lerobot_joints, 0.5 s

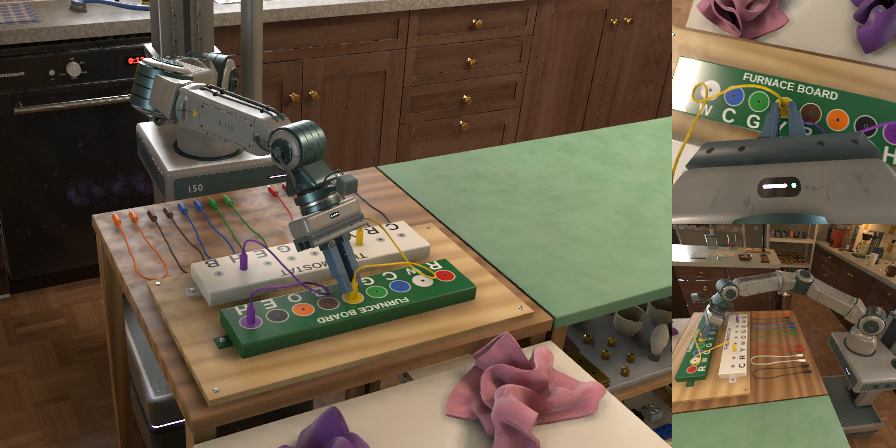R joints -145 -72 -100 64 -75 55 9, 826 -6 61, 53 19 -82, 34 -94 0, 11. Torso joints 413. Base. Camera 1795 -504 770, -79 38 -49, 41 91 5
{"j1.pos": -145.1, "j2.pos": -72.0, "j3.pos": -99.7, "j4.pos": 63.7, "j5.pos": -74.6, "j6.pos": 55.2, "j7.pos": 9.0, "grip.pos": 10, "t1.pos": 413.1, "forward.pos": 0.0, "left.pos": 0.0, "turn_left.pos": 0.0}

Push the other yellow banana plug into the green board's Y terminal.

{"j1.pos": -145.2, "j2.pos": -72.1, "j3.pos": -99.7, "j4.pos": 63.4, "j5.pos": -74.5, "j6.pos": 55.4, "j7.pos": 8.8, "grip.pos": 23, "t1.pos": 413.2, "forward.pos": 0.0, "left.pos": 0.0, "turn_left.pos": 0.0}
